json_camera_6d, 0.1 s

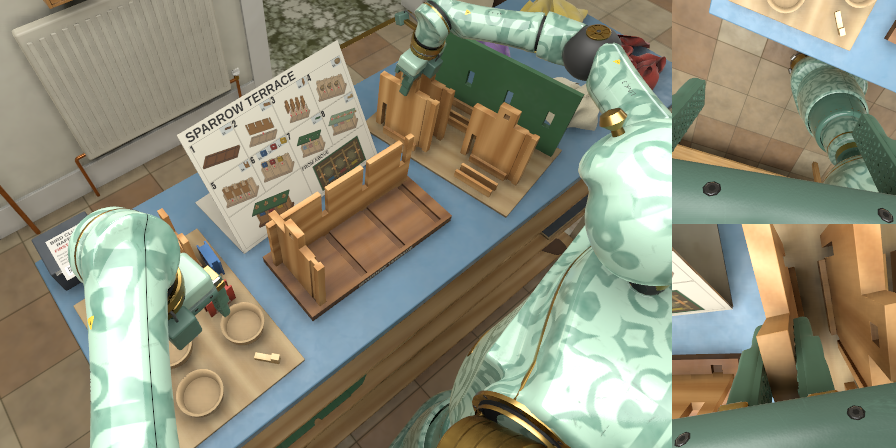R 166 -316 1203, -16 42 89, 66 -63 42, 16. L -184 141 630, 0 55 83, 67 -62 41, 110. Base. Camera 1005, 0 -55 -83
{"right": {"position": [0.166, -0.316, 1.203], "rotation": [-0.736, -0.653, 0.179, 0.658, -0.628, 0.416], "gripper": 0.016}, "left": {"position": [-0.184, 0.141, 0.630], "rotation": [-0.743, -0.558, 0.370, 0.669, -0.620, 0.410], "gripper": 0.110}, "base": [0.000, 0.000, 0.000]}

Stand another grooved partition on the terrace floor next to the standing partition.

{"right": {"position": [0.166, -0.336, 1.171], "rotation": [-0.736, -0.653, 0.179, 0.658, -0.628, 0.416], "gripper": 0.000}, "left": {"position": [-0.185, 0.142, 0.630], "rotation": [-0.743, -0.558, 0.369, 0.669, -0.620, 0.410], "gripper": 0.110}, "base": [0.000, 0.000, 0.000]}
